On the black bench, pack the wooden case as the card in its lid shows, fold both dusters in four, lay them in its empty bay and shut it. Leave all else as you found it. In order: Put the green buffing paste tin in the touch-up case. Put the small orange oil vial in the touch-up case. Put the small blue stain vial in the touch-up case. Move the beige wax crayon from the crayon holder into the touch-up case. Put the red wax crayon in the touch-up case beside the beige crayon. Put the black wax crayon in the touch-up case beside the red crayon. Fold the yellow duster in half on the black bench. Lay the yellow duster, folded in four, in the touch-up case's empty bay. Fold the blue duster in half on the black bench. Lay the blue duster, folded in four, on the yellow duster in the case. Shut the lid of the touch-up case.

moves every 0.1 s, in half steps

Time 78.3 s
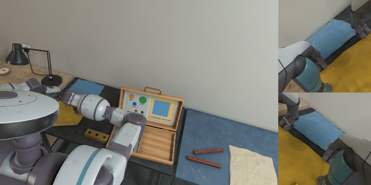C542 R412764492500600500520500598048t522523653i530592655m506593654e509704412 L366764508500600500454499411048t521476653i529408655m506408654e280694399

hold
hold
R504506499500498500500 L500508500
R508516499 L502518498502498498500
R508524499500498500500 L502524498
R504522499 L500520498500498500500
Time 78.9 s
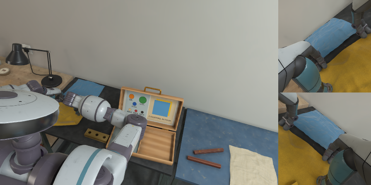C542 R413767491500600500519500598048t522523653i530592655m506593654e510705411 L366767507501600500455500411048t521476653i529408655m506408654e280695398

R500514500 L498514500
R500510500 L500512500
R500510500 L500512498
Li501499500
L500510500
Lt501501500
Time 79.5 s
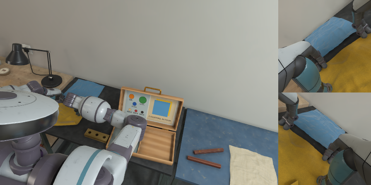C542 R413768491500600500519500598048t521524653i530592655m506593654e510706410 L366768507500600500455500411047t521476653i530408655m506408654e281696399

hold
Li500500499
Lt502501500
Rt500502500i500497500m500498500 Lt501498500i500503500m500502500
R500508502t500505500i500494500m500495500 Lt501496500m500504500
L498508500i500503500m500504500
R500506502t500505500i500494500m500495500 Lt501495500i500505500m500504500
